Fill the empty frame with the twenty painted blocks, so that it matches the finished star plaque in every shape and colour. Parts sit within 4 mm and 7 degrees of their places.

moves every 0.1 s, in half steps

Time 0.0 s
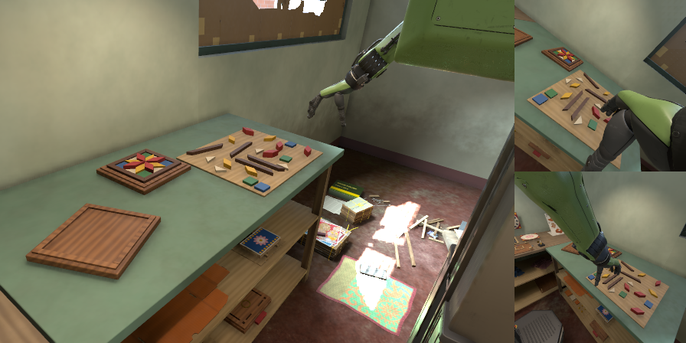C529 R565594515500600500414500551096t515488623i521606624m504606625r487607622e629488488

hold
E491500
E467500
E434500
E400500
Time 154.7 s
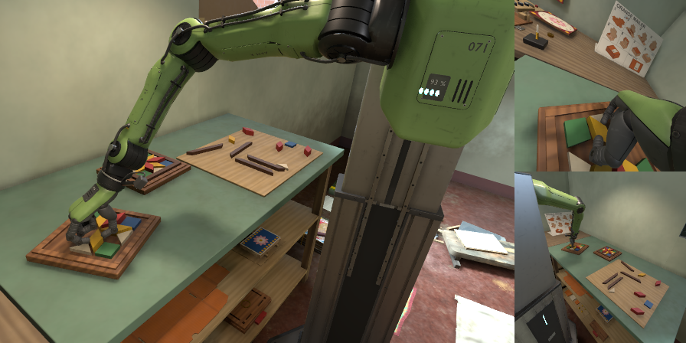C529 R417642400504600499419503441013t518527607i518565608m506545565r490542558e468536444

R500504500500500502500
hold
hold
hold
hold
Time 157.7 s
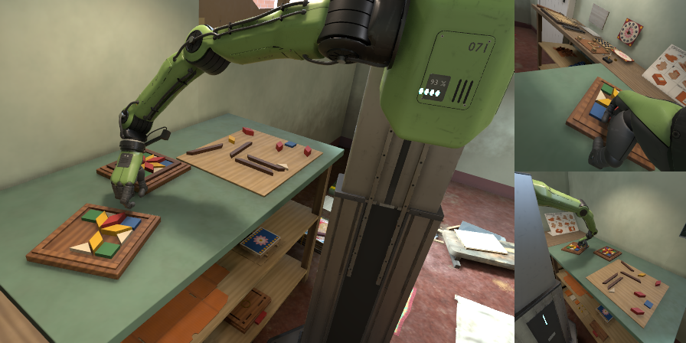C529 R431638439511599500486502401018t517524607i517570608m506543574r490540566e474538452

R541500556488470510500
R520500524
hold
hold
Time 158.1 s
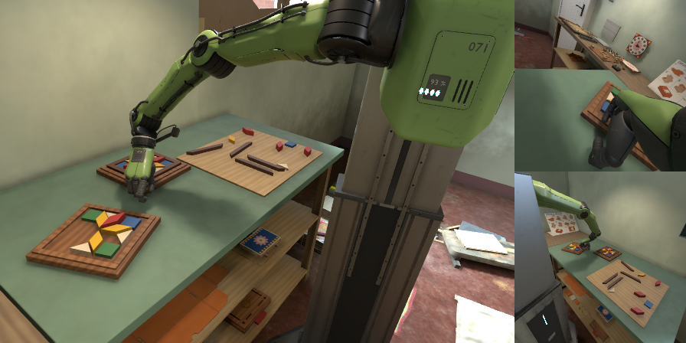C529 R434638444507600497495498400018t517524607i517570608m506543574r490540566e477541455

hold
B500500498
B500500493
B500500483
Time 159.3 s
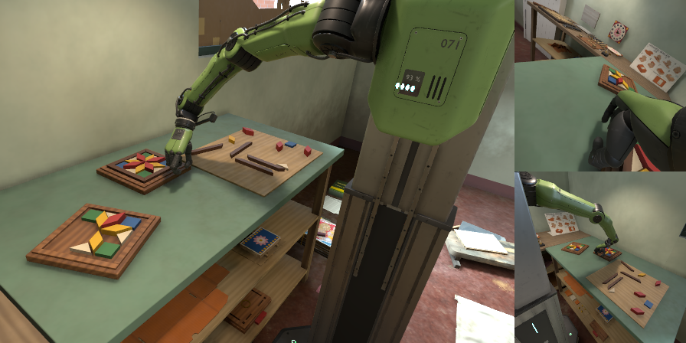C529 R453638489507600495465498406018t517524607i517570608m506543574r490540566e494541484

B500500419
B500500416
B500500414
B500500412
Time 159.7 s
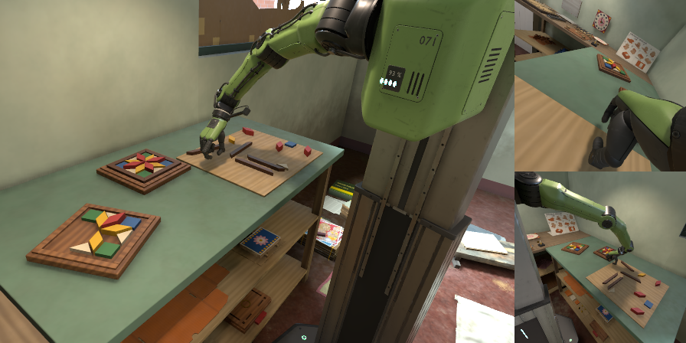C529 R476638518505600494444498418018t517524607i517570608m506543574r490540566e515541504

B500500412
B500500413
B500500415
B500500418
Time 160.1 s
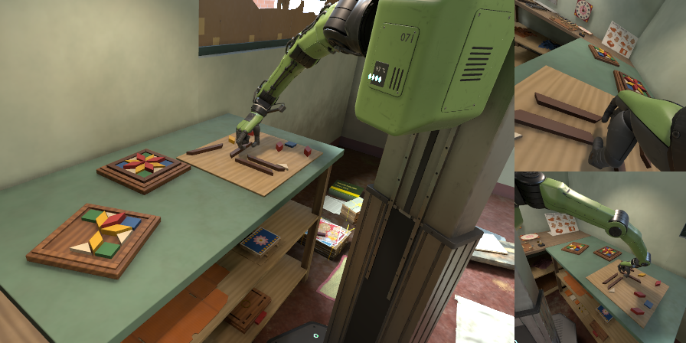C529 R506638542504600493425498434018t517524607i517570608m506543574r490540566e540541518

B500500421
B500500426
B500500432
B500500439
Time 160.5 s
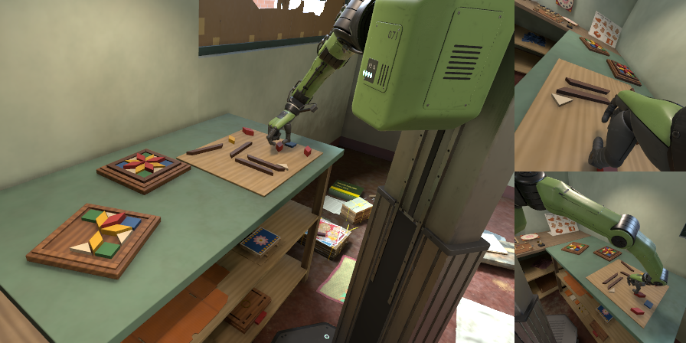C529 R535638556502600492413498451018t517524607i517570608m506543574r490540566e565541526

B500500446
B500500454
R497500500 B500500462
B500500470
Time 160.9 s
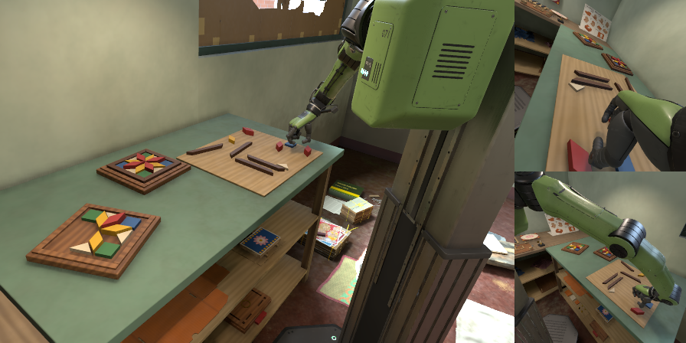C529 R554638561501600492407498462018t517524607i517570608m506543574r490540566e581541528

R497498498 B500500479
B500500489
R497500498
hold
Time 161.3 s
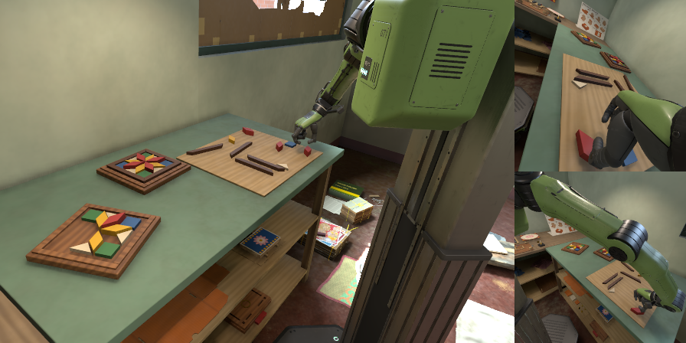C529 R558638562501600492406498465018t517524607i517570608m506543574r490540566e586541528

hold
R500498500
hold
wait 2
R511500502500502500500t500497500i500502500
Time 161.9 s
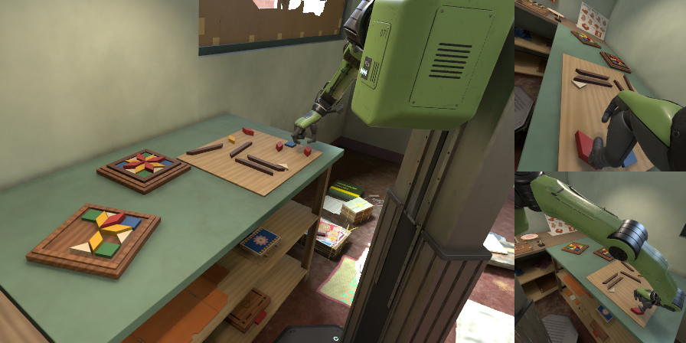C529 R558638562501600492407498465018t517524607i517570608m506543574r490540566e585541528

R522502503500504500500
R525504502500504500500
R522504500500504500500
R516508501500506500500
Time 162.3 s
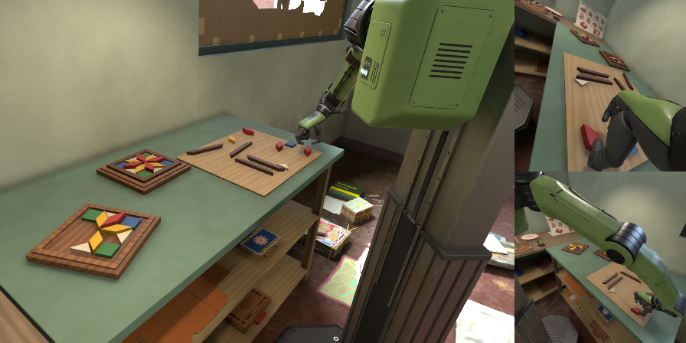C529 R562639562501600492405498467021t517521607i517572608m506543574r490540566e587542527

R510512499503506499500
R506516499506504499500
R501520498507504500500
R501520498507502500500
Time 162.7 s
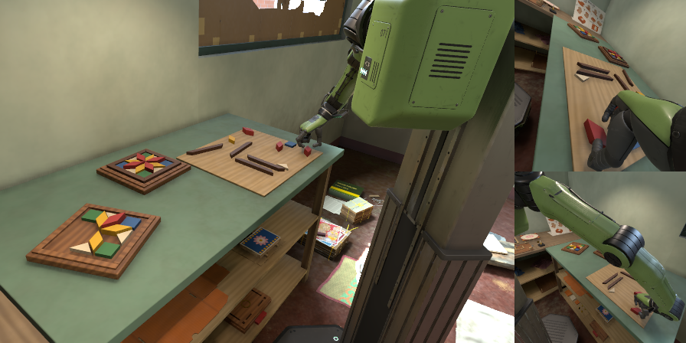C529 R563643563500600495404499471021t517521607i517572608m506543574r490540566e589544526

R500516500507502500500
R500510500504500501500
R498508499
R498504499502500501500
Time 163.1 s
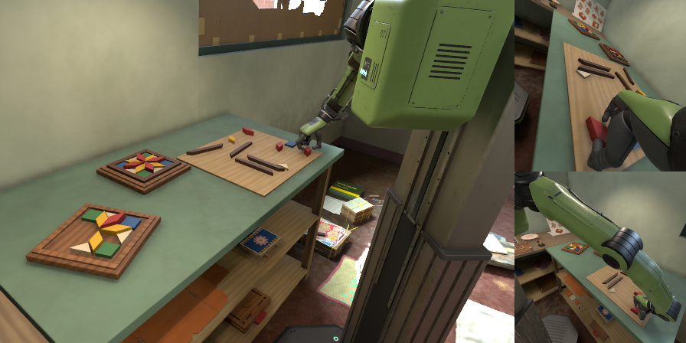C529 R563645563500600498404500471021t517521607i517572608m506543574r490540566e590545525

R500502500
hold
hold
hold
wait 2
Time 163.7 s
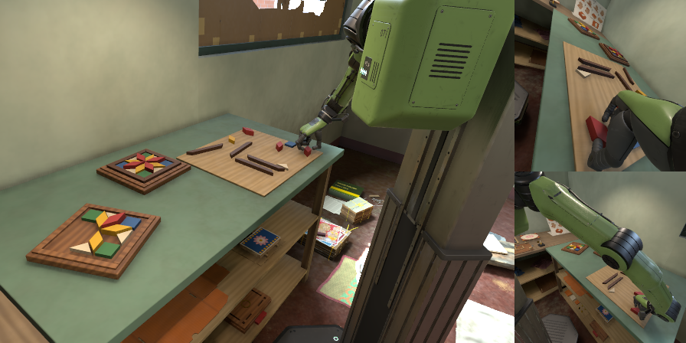C529 R563645563500600499404499471021t517521607i517572608m506543574r490540566e590545525

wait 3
Rt500505500i501495500
R502500501
Ri500495500
R501500498t500502500i500495500
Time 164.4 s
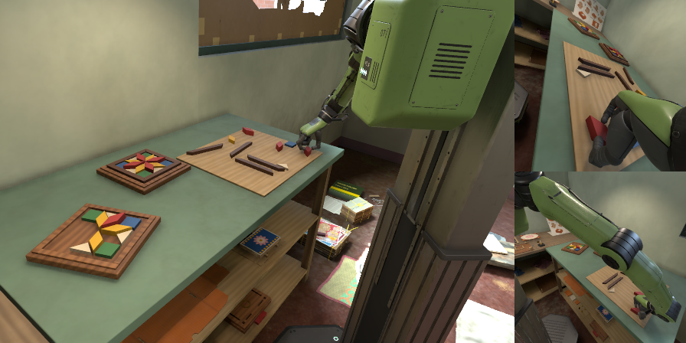C529 R564645563500600499404500471014t517526607i517567608m506543574r490540566e590545525

Rt500502500i500495500
Rt500502500i501495500
R500500500t500500499i500498499
Rt500502498i501497497m500500497r500500497
R500498500
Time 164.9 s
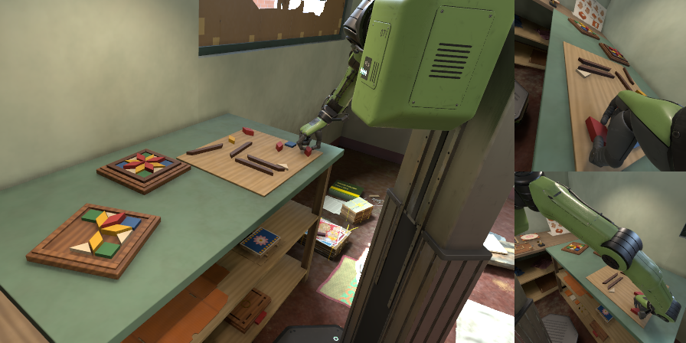C529 R564645563500600499404500471013t517526606i518565608m506543572r490540564e590545525

R500494500498500499500t501505499i501495498m500500497r500500497
R500486500496500499500t500504499m500500497r500500497
R500480500493500500500m500500497
R499474502491496499500m500500497r500500497
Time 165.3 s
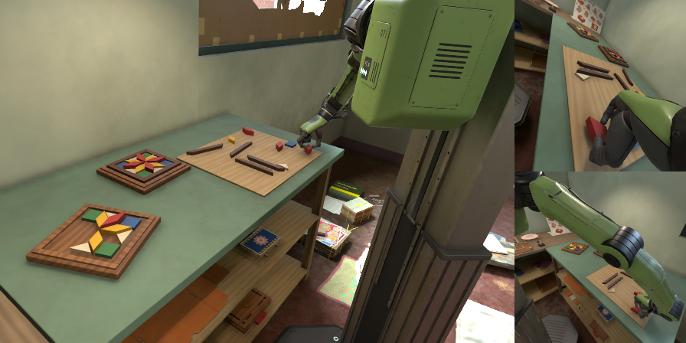C529 R564642563500600495404499471012t518527607i518565608m506543569r490540561e589544525

R499468502491492499500
R485462504491492499500m500500497r500501498
R462454511489492498500
R433456511491496496500
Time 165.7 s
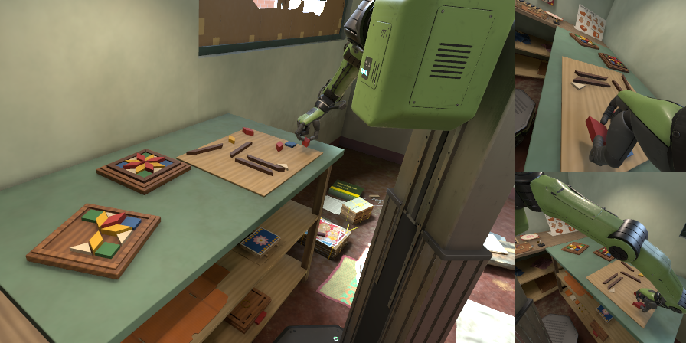C529 R559634564502599488406498465012t518527607i518565608m506543565r490541558e585540528

R415468506492502494500m500501499r500501499
R407486498493508496500
R404496496498514496500
R412504494501516498500
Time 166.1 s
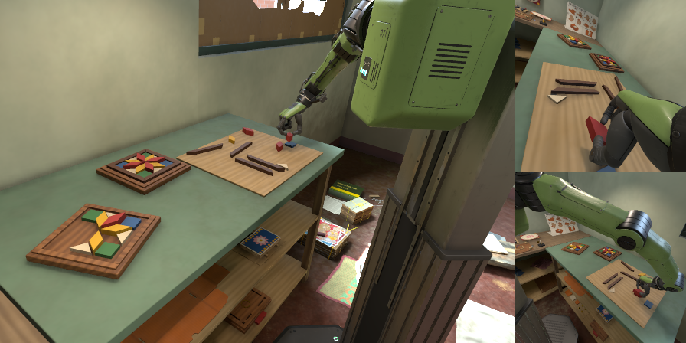C529 R542631564505599485404500470013t518527607i518565608m506544565r490542558e576536531

R425508493502516501500
R450508493502512501500
R476504496
hold
